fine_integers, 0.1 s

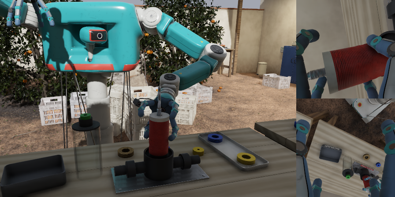R 351 -114 427, -1 0 -100, 0 100 0, 126, tips 0 -73 123, 72 0 123, 0 72 123, -72 0 123. L 553 313 149, 93 -16 -33, -36 -64 -68, 93, tips 0 49 122, 58 0 123, 0 -58 123, -48 0 124. Base. Camera 1150 318 386, -97 -5 -26, -5 100 0
35114,-11431,42667,-5,-31320,-18,12610,0,-7255,12322,7237,0,12328,0,7237,12328,-7238,0,12328,55312,31327,14925,-20353,10841,-15547,9302,0,4877,12248,5793,0,12284,0,-5766,12299,-4760,0,12404,0,0,0

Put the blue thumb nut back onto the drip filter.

35101,-11432,42673,-5,-31321,-17,12610,0,-7253,12323,7235,0,12329,0,7235,12329,-7235,0,12329,52965,31802,15575,-20372,10829,-15536,9195,0,5219,12249,5293,0,12284,0,-5266,12299,-5305,0,12303,23,1,0
